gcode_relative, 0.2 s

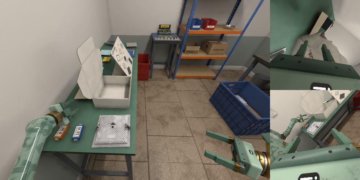R 321 -265 192, 48 85 -19, 78 -52 -35, 110. L 538 376 115, 91 -12 -39, 40 33 85, 48. Base. Camera 139 3 611, 74 3 -67, 4 -100 0

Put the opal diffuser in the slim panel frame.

T2 G91 G1 X32.4 Y15.1 Z-11.1 A7.3 B2.0 C0.8 S48.0
